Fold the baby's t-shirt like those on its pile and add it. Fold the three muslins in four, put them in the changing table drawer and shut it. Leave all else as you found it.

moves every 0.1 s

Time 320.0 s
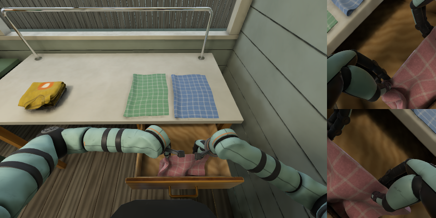C550 R536640303487593467488532594000t514536602i517548604m504549604e607604257 L505635303513593467488468406000t514463602i519452605m503455603e422589294 E500543

R500512516506500500500 L500512516505500499500
R499513515506500501500 L500513515505500499500
R500513515505500501500 L499513516505500499500
R500513515505500501500 L499513516506500500500
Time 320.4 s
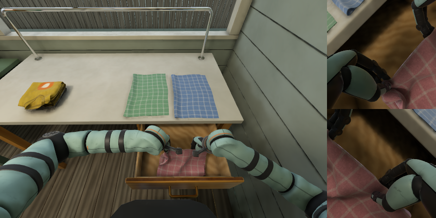C550 R536646310486595474488525596000t514536602i517548604m504549604e605606256 L505642311514595473487475404000t514463602i519452605m503455603e421592292 E500543

R499513514505501501500 L499513516506500500500
R499512513506501500500 L500513515505500499500
R500512513506500500500 L500513515505500499500
R500511513506500501500 L499514516506499499500
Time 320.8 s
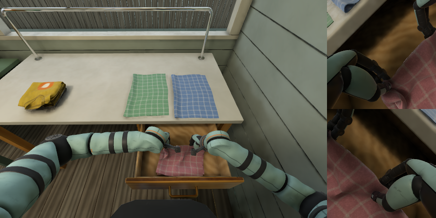C550 R536653317485597481488517598000t514536602i517548604m504549604e603608255 L506648318515597481487482402000t514463602i519452605m503455603e423594290 E500543

R499510512506500501500 L499514516506499499500
R499510510506500501500 L499514515507500499500
R499510509507500501500 L499513514507500499500
R499508508507500500500 L500512513507500499500
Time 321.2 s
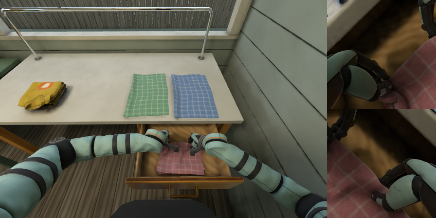C550 R536658323484598490488508599000t514536602i517548604m504549604e601609254 L505655326516598490488492401000t514463602i519452605m503455603e424596289 E500543

R498507507506500500500 L500511512506500499500
R498505505505500501500 L499509510505500499500
R500503504504500501500 L499506507504500499500
L500503503
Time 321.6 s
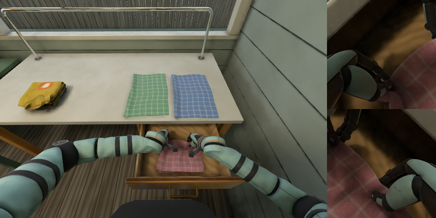C550 R535661325483598497488501599000t514536602i518548604m504549604e600611253 L505660330517598497487499401000t514463602i519452605m503455603e425598288 E500543

hold
hold
hold
R499499500501500500500
L499498500501500500500
